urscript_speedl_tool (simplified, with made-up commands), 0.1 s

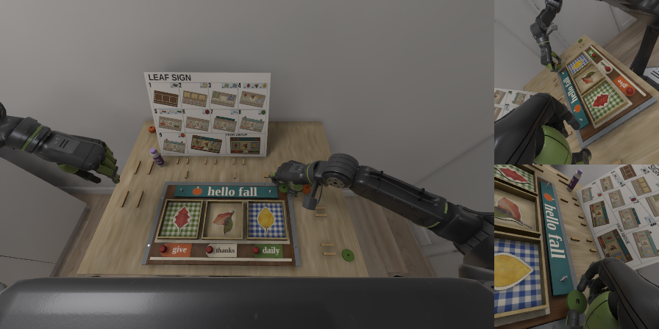R 122 559 281, 0 100 0, -80 0 61, 17, tips 17 25 106, 17 68 108, 6 45 65, -10 42 58, -21 41 52. L -353 408 230, 0 100 0, -100 0 1, 18, tips 15 -23 124, 15 -70 125, 6 -43 74, -10 -40 66, -21 -39 60. Base. Head 0 56. Camera 1405, 0 83 56, 100 0 0

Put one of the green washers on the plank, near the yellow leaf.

right: speedl(in_tool([0.078, 0.103, 0.017, -0.02, 0.02, -0.30]), a=5)
right: rq_move(250)
right: set_thumb([0.000, 0.000, 0.000])
right: set_index([0.000, 0.000, 0.000])
right: set_middle([0.000, 0.000, 0.000])
right: set_ring([0.000, 0.000, 0.000])
right: set_little([0.000, 0.000, 0.000])
left: speedl(in_tool([0.000, 0.000, 0.000, 0.00, 0.00, 0.00]), a=5)
left: rq_move(207)
left: set_thumb([0.000, 0.000, 0.000])
left: set_index([0.000, 0.000, 0.000])
left: set_middle([0.000, 0.000, 0.000])
left: set_ring([0.000, 0.000, 0.000])
left: set_little([0.000, 0.000, 0.000])
set_base([0.000, 0.000, 0.00])
set_head([0.00, 0.00])
